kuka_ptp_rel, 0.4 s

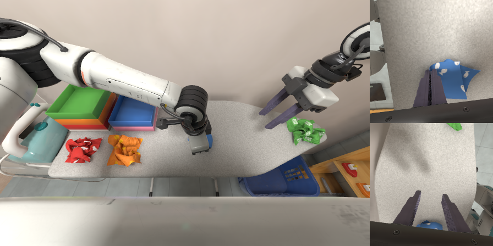R joints 101 71 -97 112 -76 84 -50, 409 -295 989, 0 21 -98, -100 0 -1, 50. L joints 96 9 -106 111 -96 68 23, 342 -47 899, 8 -13 -99, 98 18 5, 3. Torso joints 385. Base. Head 0 55. Camera 142 0 1343, 57 0 -82, 0 -100 0

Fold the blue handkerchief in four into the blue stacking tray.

L: PTP_REL {A1 3.56, A2 1.09, A3 5.47, A4 -1.07, A5 7.84, A6 3.99, A7 -5.38}
L: GRIP(0.0)
